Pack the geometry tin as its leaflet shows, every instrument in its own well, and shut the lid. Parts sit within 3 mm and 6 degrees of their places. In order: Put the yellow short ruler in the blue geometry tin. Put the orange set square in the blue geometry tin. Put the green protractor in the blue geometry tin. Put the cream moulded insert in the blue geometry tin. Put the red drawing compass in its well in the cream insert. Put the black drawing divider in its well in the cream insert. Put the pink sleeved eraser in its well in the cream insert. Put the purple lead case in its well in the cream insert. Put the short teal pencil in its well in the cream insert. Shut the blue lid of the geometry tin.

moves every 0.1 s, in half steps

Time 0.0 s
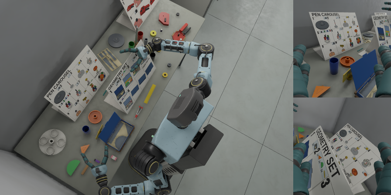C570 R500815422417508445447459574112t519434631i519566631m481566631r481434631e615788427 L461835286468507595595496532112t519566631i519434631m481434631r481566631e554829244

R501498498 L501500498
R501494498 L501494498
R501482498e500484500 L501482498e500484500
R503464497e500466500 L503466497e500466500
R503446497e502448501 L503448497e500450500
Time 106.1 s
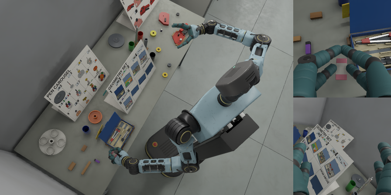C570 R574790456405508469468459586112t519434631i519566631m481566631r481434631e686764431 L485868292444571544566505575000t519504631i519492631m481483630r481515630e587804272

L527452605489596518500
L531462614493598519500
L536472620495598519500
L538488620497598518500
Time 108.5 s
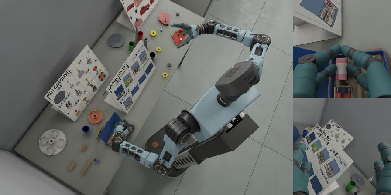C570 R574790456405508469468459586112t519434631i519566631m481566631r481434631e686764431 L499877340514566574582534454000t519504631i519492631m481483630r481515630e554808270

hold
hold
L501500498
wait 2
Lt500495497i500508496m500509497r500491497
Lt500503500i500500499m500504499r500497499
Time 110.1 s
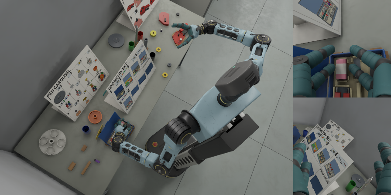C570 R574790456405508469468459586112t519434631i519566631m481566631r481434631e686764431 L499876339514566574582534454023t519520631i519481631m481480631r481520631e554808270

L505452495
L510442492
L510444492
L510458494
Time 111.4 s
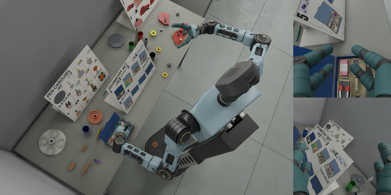C570 R574790456405508469468459586112t519434631i519566631m481566631r481434631e686764431 L499865335511565575585533459033t519525631i519476631m481476632r481524631e559805264

L458496395516444479500
L451496385520436481500
L445496383522432481500
L440496384523430485500
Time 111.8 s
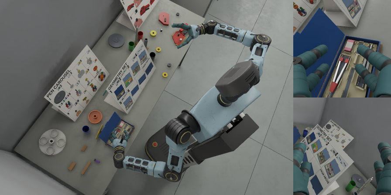C570 R574790456405508469468459586112t519434631i519566631m481566631r481434631e686764431 L491864318491557582597525494046t519532631i519469631m481468631r481531631e566804262

L435496389523428485500
L430498394522426487500
L424498398522424489500
L424500400521420491500
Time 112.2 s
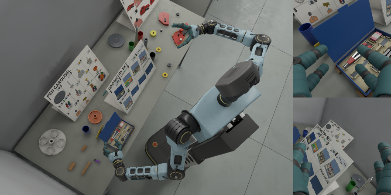C570 R574790456405508469468459586112t519434631i519566631m481566631r481434631e686764431 L479864300462548579592515536047t519532631i519469631m481468631r481532631e569805265

L423502402521416493500
L425504409521414493500
L430506416518418495500
L444504433516430496500
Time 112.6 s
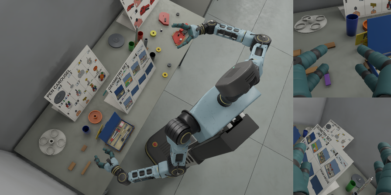C570 R574790456405508469468459586112t519434631i519566631m481566631r481434631e686764431 L466864284431542559566505575047t519532631i519469631m481468631r481532631e570808270

L458504449511446497500
L475502468506466500500
hold
hold
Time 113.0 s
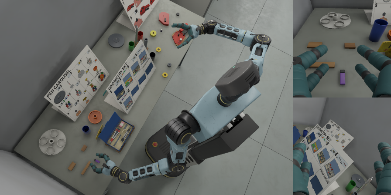C570 R574790456405508469468459586112t519434631i519566631m481566631r481434631e686764431 L460864277419541543547500588047t519532631i519469631m481468631r481532631e571810274

hold
L500500500
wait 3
L500500500
hold
hold
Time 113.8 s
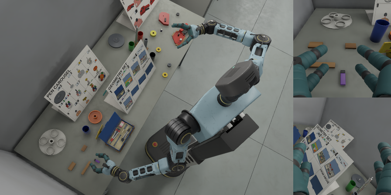C570 R574790456405508469468459586112t519434631i519566631m481566631r481434631e686764431 L460864277419540542546500589047t519532631i519469631m481468631r481532631e571810274

L495522503t500488500i500512500m500512500r500488500
L492546506t500493499i500510498m500510498r500490498
L489568509t500496500i500504500m500504500r500496500
L492576508501498498500t500495500i500505500m500505500r500495500
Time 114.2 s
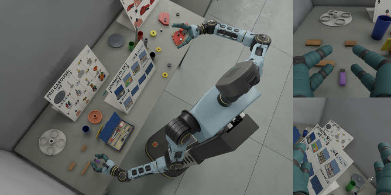C570 R574790456405508469468459586112t519434631i519566631m481566631r481434631e686764431 L459870278419540542546500589031t519524631i519477631m481477631r481523630e566811277

L494566507t500490497i500514496m500514496r500486496
L498552501t500496500i500503500m500504500r500496500
L500536500t500492498i500511497m500511497r500489497
L502524499t500502502i500496502m500496502r500504502
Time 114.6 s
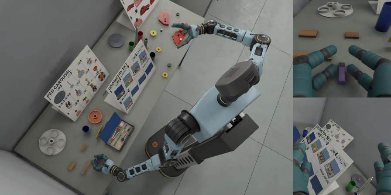C570 R574790456405508469468459586112t519434631i519566631m481566631r481434631e686764431 L458880279419540542546500589016t519517630i519485630m481485630r481515629e559813280

L502514499t500503501
Lr500506502
hold
hold
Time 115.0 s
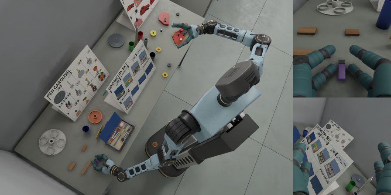C570 R574790456405508469468459586112t519434631i519566631m481566631r481434631e686764431 L458882279419541542545500589022t519520631i519481631m481482631r481519631e558813281

Lm500497500
hold
Lt500495500i500505500m500504500r500496500
Lm500504500
Lt500495500i500505500r500495500
Lt500495500i500505500m500504500r500495500
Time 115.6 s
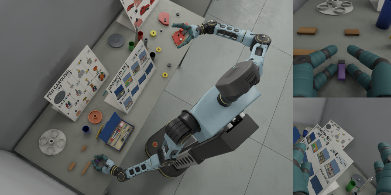C570 R574790456405508469468459586112t519434631i519566631m481566631r481434631e686764431 L458882279419541542545500589013t519515631i519485631m481484631r481516631e558813281

Lt500495500i500505500m500504500r500495500
Lt500495500i500505500m500504500r500494500
Lt500495500i500505500m500504500r500494500
Lt500495500i500505500m500499500r500499499
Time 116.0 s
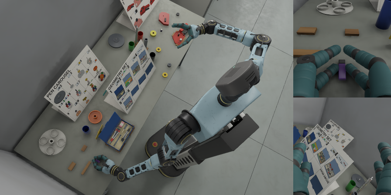C570 R574790456405508469468459586112t519434631i519566631m481566631r481434631e686764431 L458882279419541542546500589001t519509631i519491631m481487631r481513632e558813281

Lt500499499i500502499m500502499r500496498
Lt500497498i500505497m500507497r500491496
Lt500496498i500507496m500510497r500489496
Lt500496498
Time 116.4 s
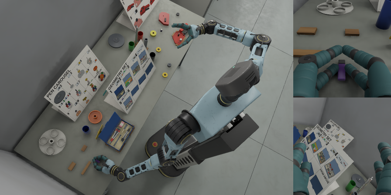C570 R574790456405508469468459586112t519434631i519566631m481566631r481434631e686764431 L458882279419541542545500589000t519506630i519494630m481487631r481512631e558813281

Lm500509497
hold
hold
L501492498
L501480498
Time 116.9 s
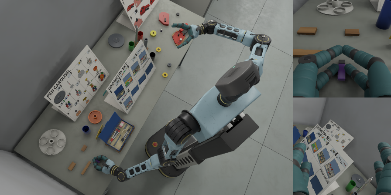C570 R574790456405508469468459586112t519434631i519566631m481566631r481434631e686764431 L458882279419541542545500589000t519506630i519494630m481487631r481512631e558813281

L502454501500502500500
L507432506500504500500
L522418527498514499500
L537416547498522499500
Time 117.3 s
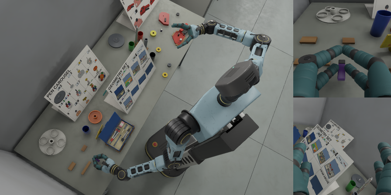C570 R574790456405508469468459586112t519434631i519566631m481566631r481434631e686764431 L460871281421542544549500587000t519506630i519494630m481487631r481512631e566812278

L548430567496532499500
L554450575497536497500
L547472569497534497500
L537488554499526498500
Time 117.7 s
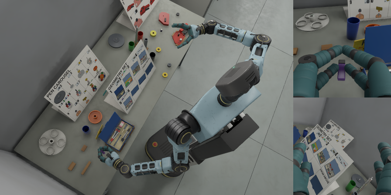C570 R574790456405508469468459586112t519434631i519566631m481566631r481434631e686764431 L468863293430545556563502577000t519506630i519494630m481487631r481512631e575808273

L521496531500516500500
L511498513500508500500
hold
hold
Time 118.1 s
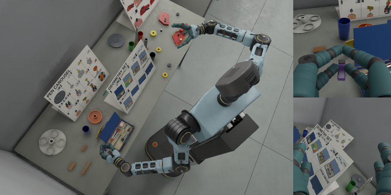C570 R574790456405508469468459586112t519434631i519566631m481566631r481434631e686764431 L470862296433545559567502574000t519506630i519494630m481487631r481512631e576808273

L501500498
hold
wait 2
B502507500
B506520500
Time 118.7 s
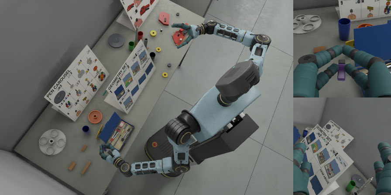C570 R573790456405508469468459586112t519434631i519566631m481566631r481434631e685764431 L469862296433545559567502574000t519506630i519494630m481487631r481512631e575808272

B511535500
B514546501
B516555501
B518559501
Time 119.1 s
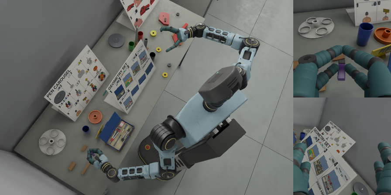C570 R552790447405508468468459585112t519434631i519566631m481566631r481434631e668764425 L449863287433545559567501574000t519506630i519494630m481487631r481512631e558808265

B518559500
B517554500
B514547500
B510535501
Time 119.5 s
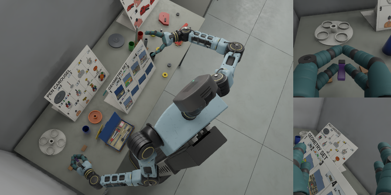C570 R531790439405508469468459585112t519434631i519566631m481566631r481434631e647764416 L428863279434545559567501574000t519506630i519494630m481487631r481512631e537808257

B506522501
hold
hold
hold
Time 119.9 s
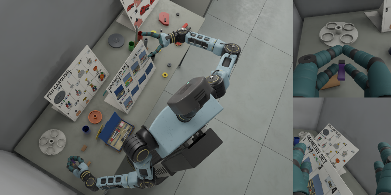C570 R529790437405508468468459585112t519434631i519566631m481566631r481434631e641764413 L425862277433545559567502574000t519506630i519494630m481487631r481512631e532808254

hold
hold
hold
hold
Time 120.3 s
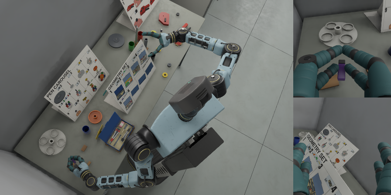C570 R528790438406508468468459585112t519434631i519566631m481566631r481434631e641764413 L425863278433545559567501574000t519506630i519494630m481487631r481512631e532808254

hold
hold
hold
hold
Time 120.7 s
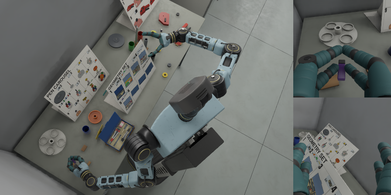C570 R529790438405508468468459585112t519434631i519566631m481566631r481434631e641764413 L425862278433545559567502574000t519506630i519494630m481487631r481512631e532808254

hold
L523492508498510499500
L548480521498520499500
L577470536496534499500
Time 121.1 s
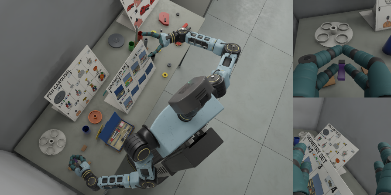C570 R528790438405508468468459585112t519434631i519566631m481566631r481434631e641764413 L429861280437546563571502570000t519506630i519494630m481487631r481512631e534807253

L596464545494540498500
L606462552494546498500
L609464557494548498500
L608468561494548498500
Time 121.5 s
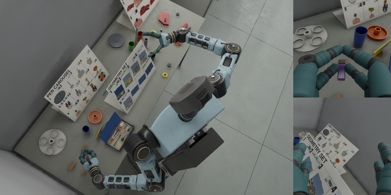C570 R529790438405508468468459585112t519434631i519566631m481566631r481434631e641764413 L447855289455549574586504550000t519506630i519494630m481487631r481512631e542802250

L607472564494548500500
L606478568496548501500
L604486574496550501500
L603498580494548500500
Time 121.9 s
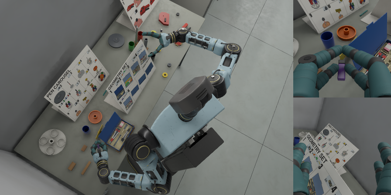C570 R529790438405508468468459585112t519434631i519566631m481566631r481434631e641764413 L464852301475552581597506525000t519506630i519494630m481487631r481512631e549796247

L599512585494548500500
L594522588494546500500
L592530587494548500500
L587534582491548502500
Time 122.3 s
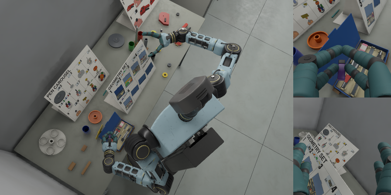C570 R529790438405508468468459585112t519434631i519566631m481566631r481434631e641764413 L480855316496556583600508499000t519506630i519494630m481487631r481512631e550796247

L585536577491548504500
L580536572491548504500
L579536567493546504500
L576536562493546504500
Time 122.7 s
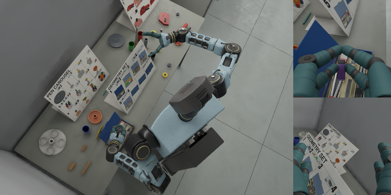C570 R529790438405508468468459585112t519434631i519566631m481566631r481434631e641764413 L494861328516560578596509473000t519506630i519494630m481487631r481512631e546798247

L571536559492544506500
L558530547493538504500
L544522535495528505500e481520518
L526512519497518503500
